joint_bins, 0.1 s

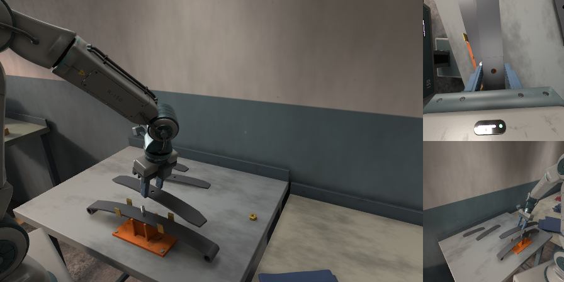R joints -10 10 -20 126 28 54 54, 420 20 153, -4 33 -94, 99 13 0, 42. Torso joints 517. Base. Camera 111 -562 575, 62 67 -41, 72 -69 -3

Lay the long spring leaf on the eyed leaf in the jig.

127 127 130 132 126 127 121 74 128 128 128 128
